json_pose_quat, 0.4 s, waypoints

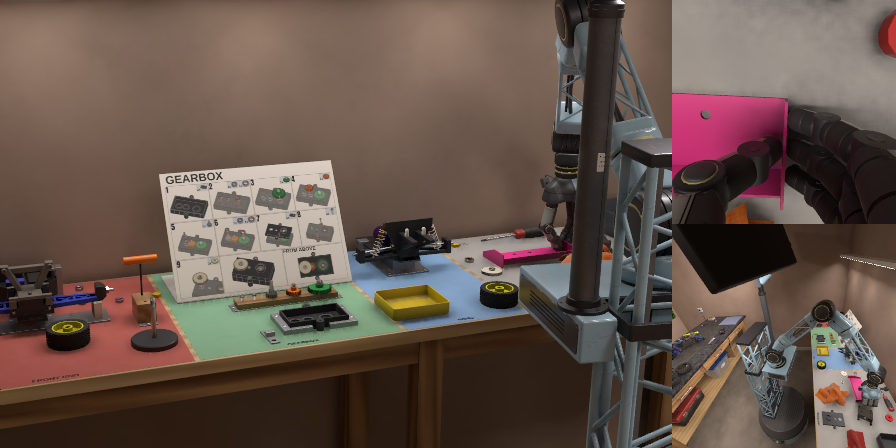R 724 -98 910, 0 0 -100, 16 -99 0, 1, tips 0 -13 176, 30 12 178, 0 12 178, -30 12 178. Base. Camera -1637 955 1720, 94 -18 -29, -19 -98 0
{"arm": {"position": [0.724, -0.098, 0.910], "rotation": [0.000, -0.997, -0.082, -0.002], "gripper": 0.001, "thumb": [0.000, -0.013, 0.176], "index": [0.030, 0.012, 0.178], "middle": [0.000, 0.012, 0.178], "ring": [-0.030, 0.012, 0.178]}, "base": [0.000, 0.000, 0.000]}

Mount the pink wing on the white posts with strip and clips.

{"arm": {"position": [0.723, -0.098, 0.936], "gripper": 0.000, "thumb": [0.000, 0.005, 0.168], "index": [0.030, 0.003, 0.175], "middle": [0.000, 0.003, 0.175], "ring": [-0.030, 0.003, 0.175]}}
